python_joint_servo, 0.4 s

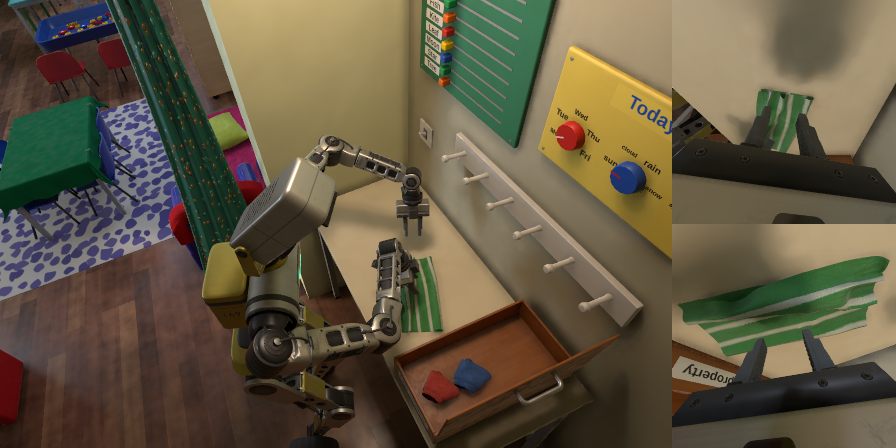R joints 60 -14 -88 67 -142 86 87, 433 142 71, 37 -3 -93, 8 100 0, 51. L joints 81 63 -100 83 109 -67 99, 455 328 113, -3 -34 -94, 100 -8 0, 36. Torso joints 398. Base. Camera 288 -614 1284, -7 66 -75, 99 -4 -12
right.servo_j([1.045, -0.240, -1.540, 1.176, -2.485, 1.500, 1.527])
right.gripper.move(0.051)
left.servo_j([1.406, 1.100, -1.748, 1.455, 1.898, -1.163, 1.725])
left.gripper.move(0.036)
torso.move(0.398)
base.move(0.000, 0.000, 0.000)

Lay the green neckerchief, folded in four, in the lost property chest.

right.servo_j([1.037, -0.244, -1.544, 1.154, -2.488, 1.484, 1.521])
